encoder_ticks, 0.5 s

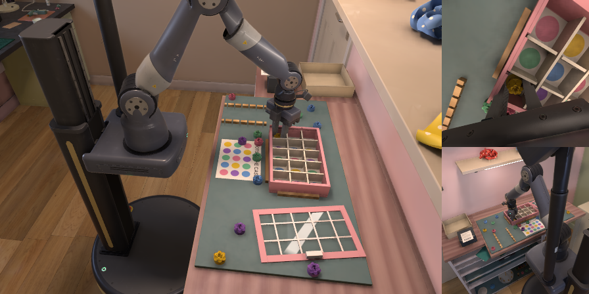R joints -10 41 90 0 49 -35, 505 79 44, 0 0 -100, 70 -71 0, 28. Torso joints 500. Base. Camera 391 -793 734, -8 75 -66, 99 10 0
1934,2515,3069,2048,2610,1652,28,500,0,0,2048

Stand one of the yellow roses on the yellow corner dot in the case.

1934,2516,3069,2047,2610,1653,27,500,0,0,2048
